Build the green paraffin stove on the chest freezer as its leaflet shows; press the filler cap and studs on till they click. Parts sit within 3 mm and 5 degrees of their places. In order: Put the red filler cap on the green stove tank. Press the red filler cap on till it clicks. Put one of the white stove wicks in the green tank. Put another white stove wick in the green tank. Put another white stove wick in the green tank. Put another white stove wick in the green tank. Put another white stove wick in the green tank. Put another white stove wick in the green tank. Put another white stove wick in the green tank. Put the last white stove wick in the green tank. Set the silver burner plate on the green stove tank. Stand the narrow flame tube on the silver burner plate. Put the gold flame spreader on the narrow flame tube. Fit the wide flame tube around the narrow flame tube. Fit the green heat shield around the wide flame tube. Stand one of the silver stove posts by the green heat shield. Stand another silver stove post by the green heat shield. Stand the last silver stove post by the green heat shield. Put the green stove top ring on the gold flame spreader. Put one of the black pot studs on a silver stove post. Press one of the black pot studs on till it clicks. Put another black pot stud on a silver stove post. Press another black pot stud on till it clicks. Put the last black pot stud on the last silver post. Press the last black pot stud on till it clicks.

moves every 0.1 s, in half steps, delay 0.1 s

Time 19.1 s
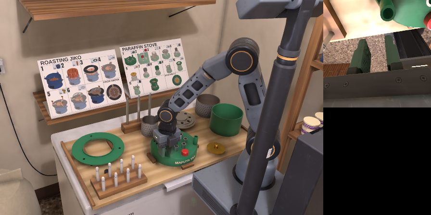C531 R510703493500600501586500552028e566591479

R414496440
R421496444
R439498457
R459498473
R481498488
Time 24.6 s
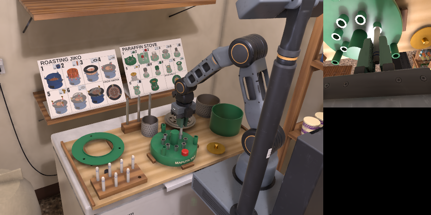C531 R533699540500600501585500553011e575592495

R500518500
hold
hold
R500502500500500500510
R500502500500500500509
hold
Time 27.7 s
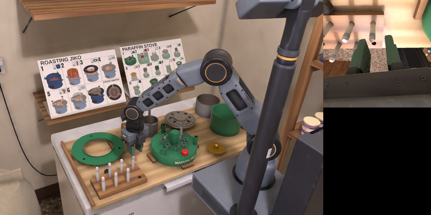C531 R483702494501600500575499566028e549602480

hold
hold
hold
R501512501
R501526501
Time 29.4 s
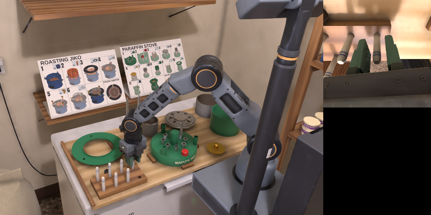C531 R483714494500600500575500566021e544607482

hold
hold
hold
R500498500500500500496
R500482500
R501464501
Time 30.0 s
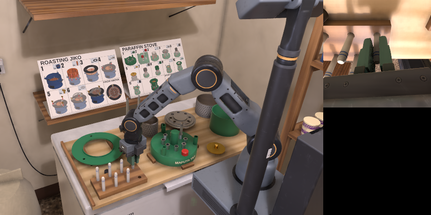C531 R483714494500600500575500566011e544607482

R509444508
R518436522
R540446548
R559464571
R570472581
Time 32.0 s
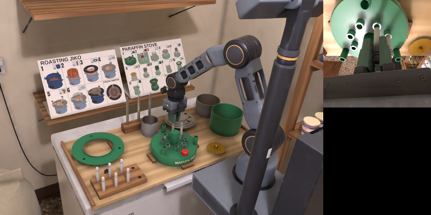C531 R524695542500600500575500566011e572593496

R499522499
R499524499
R500528500
R500530500
R499518501
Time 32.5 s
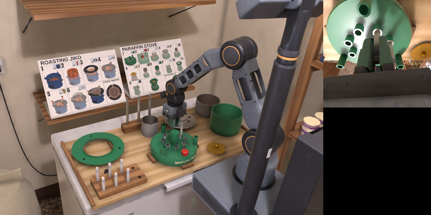C531 R524702542499600500575500566011e569595498

R500506500
hold
hold
R500504500501500499510
R500504500501500499509
hold
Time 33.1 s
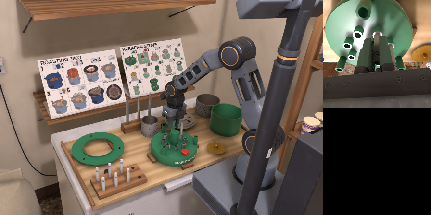C531 R524702542500600501575499566011e569595498

hold
hold
hold
R500488500
R500474500
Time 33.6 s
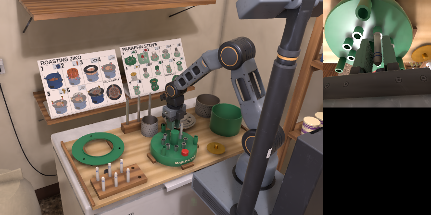C531 R524702542500600501575499566020e569595498

R500456500
R500438500
R488444483500500500508
R470470453
R455496431
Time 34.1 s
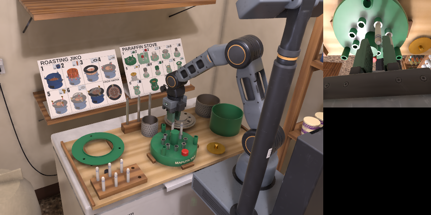C531 R522690539500600501575499566020e573591492

R450510424
R455514428
R458514434
R459514438
R460514441
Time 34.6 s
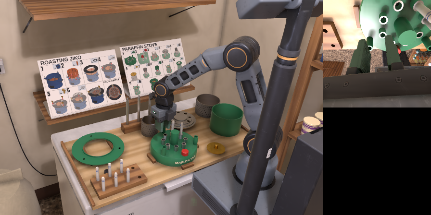C531 R510692520500600502575499566028e568592486

R461514439499500501500
R461514439
R456514432
R449516423
R444518416
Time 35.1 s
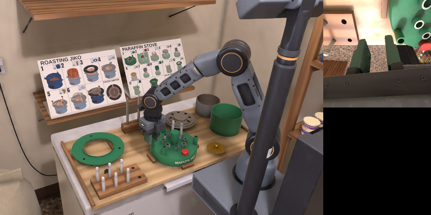C531 R498696503500600501575499566028e560595481

R444520413497500500500
R447520416
R447518418
R455514431
R468510452
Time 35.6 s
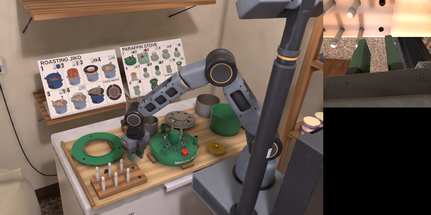C531 R484701482500600501575500566028e551600475

R483506474
R494502489
hold
hold
hold
hold
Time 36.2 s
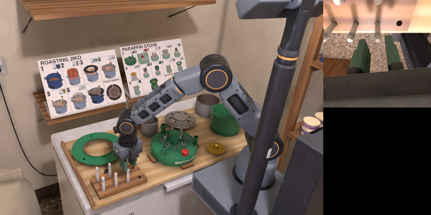C531 R480703475500600500575500566028e548602472

R501512501
R501526501
R500538503
R500544503
R501542501
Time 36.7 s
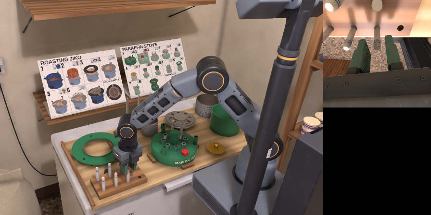C531 R480710475500600500575500566028e544605472

R500530500
R500516500500502500500
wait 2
R500498500500500500480
hold
R500500500
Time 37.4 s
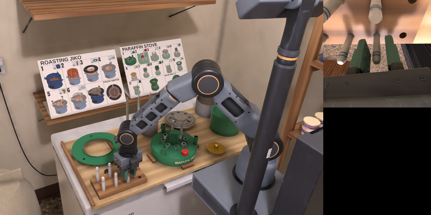C531 R480714475500600500576500565028e542607473

hold
hold
hold
hold
hold
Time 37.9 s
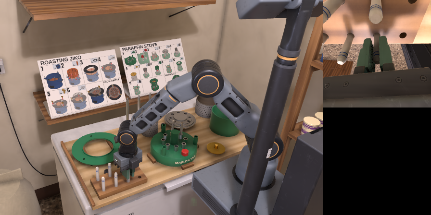C531 R480714475500600500576500565011e542607473

R500496500500500500496
R500482500
R501464501
R509444508
R519434518
R543442542500504500500
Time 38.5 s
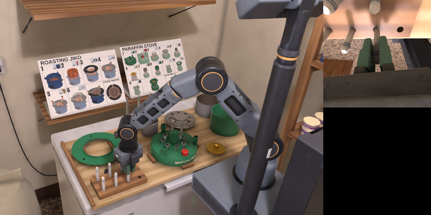C531 R481705476500600500576500565011e549602473

R565456563500506500500
R574464574500506500500
R575466575500506500500
R576466576501506499500
R578466575501506499500
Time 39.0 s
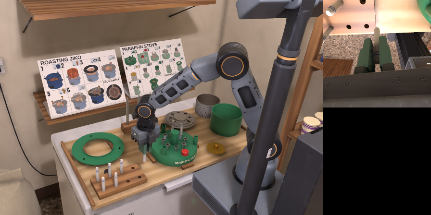C531 R497695491499600500579501562011e563593478

R578468575501508499500
R578470578501508499500
R578474578499506499500
R578476578499506499500
R579484579501508499500
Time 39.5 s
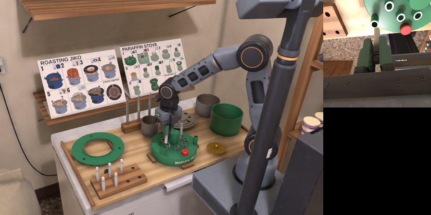C531 R520686514499600499583501556011e582586481

R578496578501508499500
R568518568501506499500
R553538555
R531548531501502499500
R513544512
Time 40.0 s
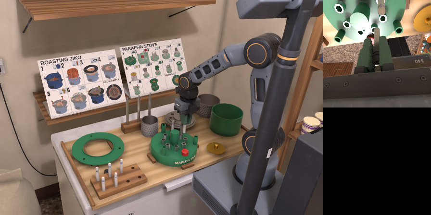C531 R538689531499600500585501552011e584587485

R503526503
hold
hold
hold
R499508499
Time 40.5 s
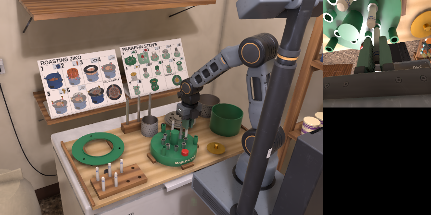C531 R538694532500600500586500552011e582587487

R498516496503500500500
R500522497
R500524500
R500528503
R500528500
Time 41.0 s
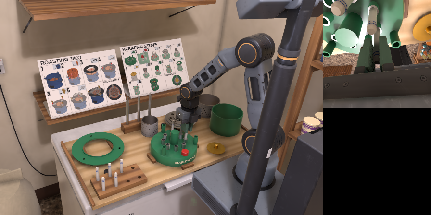C531 R538700532500600501586499552011e579589490

R500518500
hold
hold
R500500500500500500510
R500500500500500500509
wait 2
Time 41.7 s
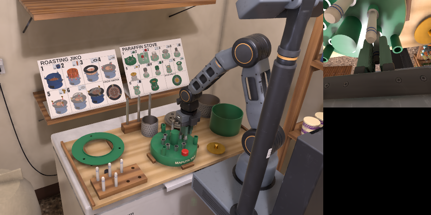C531 R538702532500600501586500552011e578589491

hold
hold
R500492500
R500476500
R500458500
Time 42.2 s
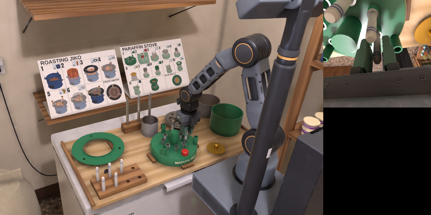C531 R538702532500600501586500552020e578589491

R500440500
R483446489500500500508
R454468471
R432494456
R426510450
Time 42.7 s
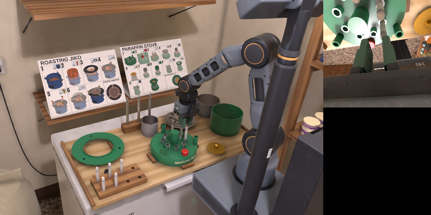C531 R532689527500600501586499552025e581587484

R430516452
R435516456
R438514458
R441514461
R441514461
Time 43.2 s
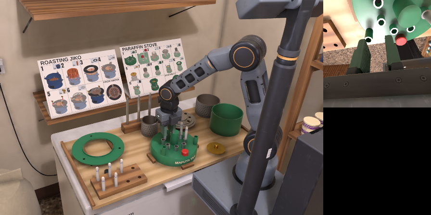C531 R514693515500600501586499552028e570590484

R439514460
R433516454499498501500
R425518449
R419518444
R416518444
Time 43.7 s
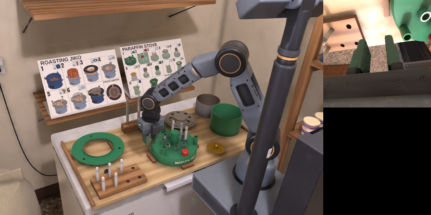C531 R495697503500600501585499552028e557597482

R417518445
R420518448497500500500
R435516456
R454512468
R472506483
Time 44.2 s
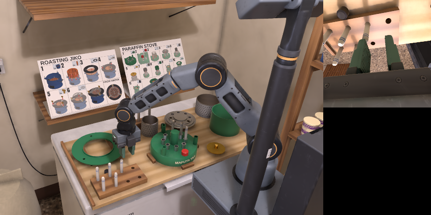C531 R474702489501600500585500552028e544606478

hold
R499500499
hold
hold
R500512503
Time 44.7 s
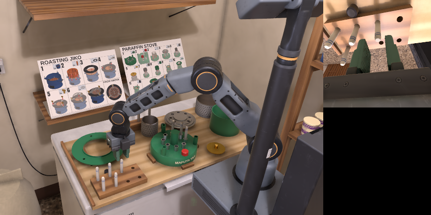C531 R472702487500600500585500552028e543607478

R502526504
R501540501500502500500
R503546500
R503542500
R500530500
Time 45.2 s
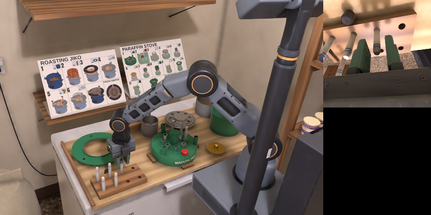C531 R472712488500600500586500551028e539611479

R500516500
hold
hold
R500498500500500500480
hold
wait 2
